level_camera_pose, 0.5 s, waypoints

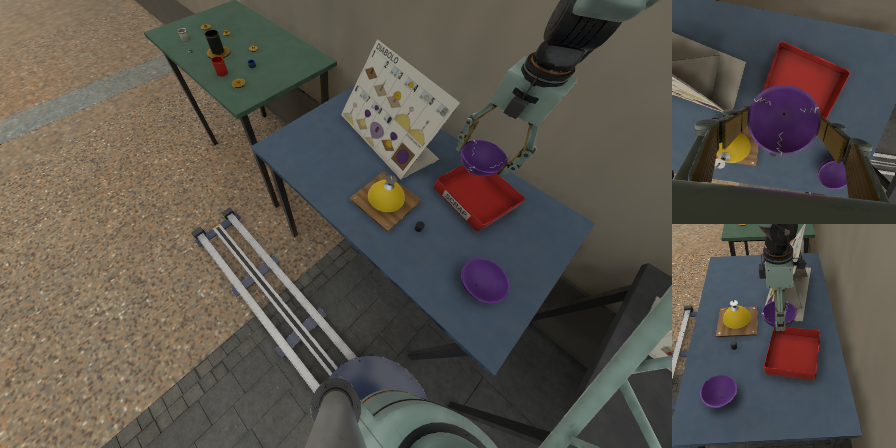R 425 554 528, -2 100 0, 70 1 -71, 125. Camera 758, 0 88 48, 100 0 0
R606638382498600500570501429125

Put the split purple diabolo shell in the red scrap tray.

R623655383500600500571500429113
